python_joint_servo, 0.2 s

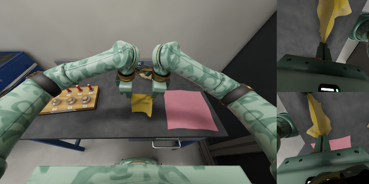R joints 72 24 -62 113 128 -141 48, 421 -74 974, 1 7 -100, 100 -7 0, 4. L joints 80 19 -72 107 130 -138 44, 422 49 973, -1 3 -100, -100 3 1, 2. Torso joints 313. Base. Head 0 52. Camera 151 0 1342, 62 0 -79, 0 -100 0
right.servo_j([1.253, 0.425, -1.079, 1.974, 2.233, -2.459, 0.834])
right.gripper.move(0.004)
left.servo_j([1.405, 0.328, -1.260, 1.865, 2.261, -2.407, 0.776])
left.gripper.move(0.002)
torso.move(0.313)
base.move(0.000, 0.000, 0.000)
head.move(-0.001, 0.906)

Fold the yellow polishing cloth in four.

right.servo_j([1.252, 0.426, -1.080, 1.972, 2.234, -2.460, 0.833])
right.gripper.move(0.006)
left.servo_j([1.405, 0.327, -1.262, 1.863, 2.261, -2.408, 0.776])
